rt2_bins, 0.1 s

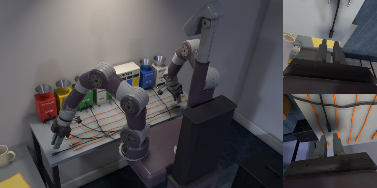R 353 -313 863, -1 -40 -92, 100 0 -1, 21. L 342 450 863, -1 40 -92, -100 -1 1, 20. Base. Camera -717 739 1907, 67 -48 -57, -55 -83 7

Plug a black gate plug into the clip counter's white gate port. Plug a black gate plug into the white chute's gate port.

0 128 128 123 128 128 128 199 128 128 123 128 128 128 200 128 128 128
